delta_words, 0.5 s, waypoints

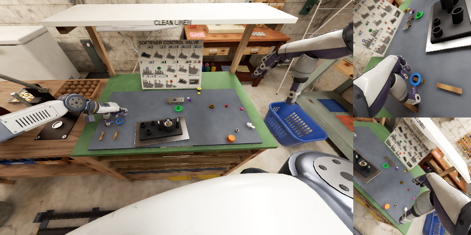R 256 199 260, 0 100 0, -31 0 95, 96, tips 15 -12 123, 21 106 124, 4 106 125, -13 107 122, -28 104 102. L -318 523 382, 0 100 0, -73 0 -68, 29, tips 16 -16 107, 16 -77 108, 6 -43 74, -10 -40 66, -21 -39 60. Base. Head -18 53. Camera 1394, 0 79 61, 100 0 0

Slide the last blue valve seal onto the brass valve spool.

R right 0 L right 1 down 19 tipaway 0t500501500i500500500m500500500r500500500l500500500
